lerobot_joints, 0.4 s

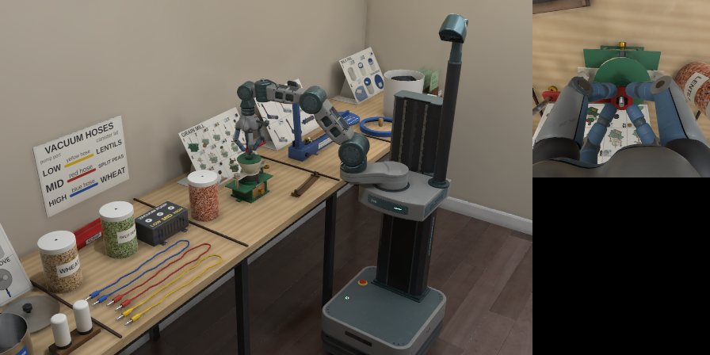R joints 49 23 35 61 1 85 -31, 306 -572 232, 0 1 -100, 74 -67 -1, 27, tips 0 -21 157, 23 0 157, 0 25 157, -24 0 157. Torso joints 579. Base. Camera 2140 955 1280, -70 -55 -45, -61 79 -1
{"j1.pos": 49.4, "j2.pos": 23.2, "j3.pos": 34.9, "j4.pos": 60.6, "j5.pos": 0.9, "j6.pos": 84.9, "j7.pos": -31.1, "grip.pos": 17, "thumb_x.pos": 0.0, "thumb_y.pos": -21.2, "thumb_z.pos": 156.8, "index_x.pos": 22.6, "index_y.pos": 0.0, "index_z.pos": 156.7, "middle_x.pos": 0.0, "middle_y.pos": 24.6, "middle_z.pos": 156.9, "ring_x.pos": -23.5, "ring_y.pos": 0.0, "ring_z.pos": 157.0, "t1.pos": 579.2, "forward.pos": 0.0, "left.pos": 0.0, "turn_left.pos": 0.0}

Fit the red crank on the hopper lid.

{"j1.pos": 49.1, "j2.pos": 23.7, "j3.pos": 34.9, "j4.pos": 61.2, "j5.pos": -1.0, "j6.pos": 83.8, "j7.pos": -30.5, "grip.pos": 8, "thumb_x.pos": 1.0, "thumb_y.pos": -8.2, "thumb_z.pos": 150.8, "index_x.pos": 9.5, "index_y.pos": 0.0, "index_z.pos": 150.7, "middle_x.pos": 4.0, "middle_y.pos": 5.6, "middle_z.pos": 147.9, "ring_x.pos": -6.0, "ring_y.pos": 0.0, "ring_z.pos": 149.0, "t1.pos": 579.3, "forward.pos": 0.0, "left.pos": 0.0, "turn_left.pos": 0.0}
